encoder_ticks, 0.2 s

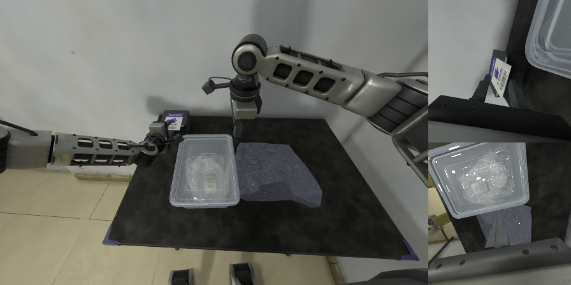R joints 80 31 -75 100 83 -100 -19, 442 -105 206, 0 0 -100, 100 -7 0, 0. L joints 77 32 -122 88 -19 -48 36, 613 133 88, 92 -19 -34, -34 3 -94, 40. Torso joints 415. Base. Head -5 48. Camera 119 -7 526, 67 -6 -74, -9 -100 0
2953,2400,1189,3181,2988,908,1832,0,2929,2407,661,3047,1832,1497,2459,40,415,0,0,2048,1990,2593

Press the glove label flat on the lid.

2954,2402,1190,3179,2990,906,1829,0,2928,2406,662,3044,1833,1499,2459,40,415,0,0,2048,1990,2593
